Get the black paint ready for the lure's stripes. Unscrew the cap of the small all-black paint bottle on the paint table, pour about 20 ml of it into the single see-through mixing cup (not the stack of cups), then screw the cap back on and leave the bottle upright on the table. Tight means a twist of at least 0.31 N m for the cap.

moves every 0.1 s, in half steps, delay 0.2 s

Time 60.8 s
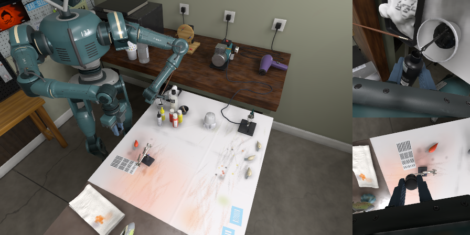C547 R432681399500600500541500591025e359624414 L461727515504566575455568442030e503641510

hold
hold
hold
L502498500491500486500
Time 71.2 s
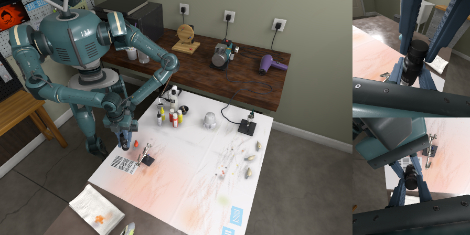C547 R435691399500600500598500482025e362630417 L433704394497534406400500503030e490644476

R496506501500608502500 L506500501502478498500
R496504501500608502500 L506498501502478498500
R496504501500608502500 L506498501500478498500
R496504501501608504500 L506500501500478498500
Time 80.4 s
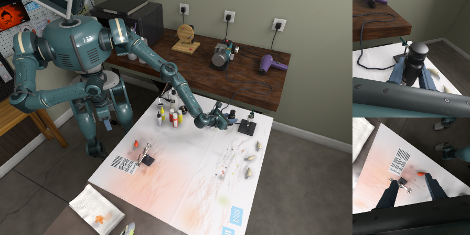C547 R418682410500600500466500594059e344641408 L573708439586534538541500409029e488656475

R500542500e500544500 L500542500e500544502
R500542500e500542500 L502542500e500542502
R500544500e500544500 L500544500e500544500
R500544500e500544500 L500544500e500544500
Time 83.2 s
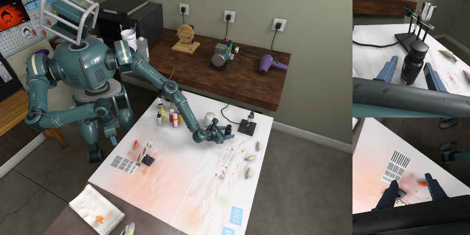C547 R418708410500600500466500594059e345669408 L572735438586534538540500409061e488685475

L448456476
L448446474500500500503
L452444477
L462448484
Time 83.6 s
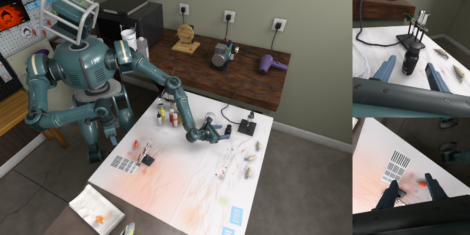C547 R418708410500600500466500594059e345669408 L564729435586534538540500408065e492681479

L473460489
L482472494
L491488496
hold
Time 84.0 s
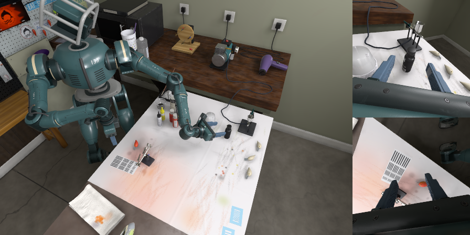C547 R418708410500600500466500594059e345669408 L555718431586534538540500408068e495676481

hold
hold
hold
hold
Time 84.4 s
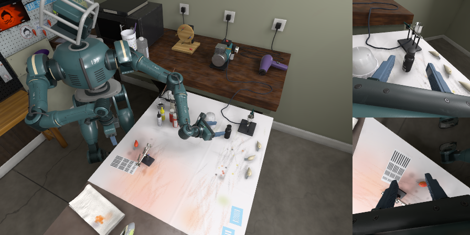C547 R418708410500600500466500594059e345669408 L554716431586534538540500409068e495676481

hold
hold
hold
hold
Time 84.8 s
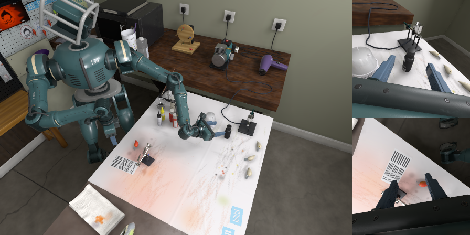C547 R418708410500600500466500594059e345669408 L554716431586534538540500409068e495676481

hold
hold
hold
hold
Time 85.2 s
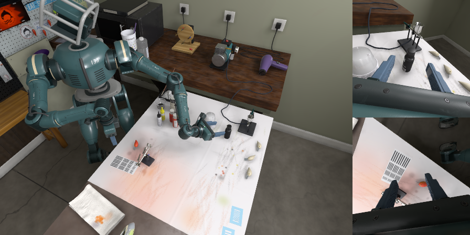C547 R418708410500600500466500594059e345669408 L554716431586534538540500409068e495676481

hold
hold
hold
hold
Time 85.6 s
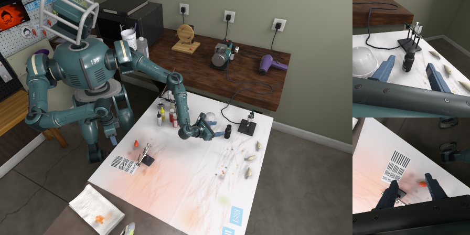C547 R418708410500600500466500594059e345669408 L554716431586534538540500409068e495676481

done
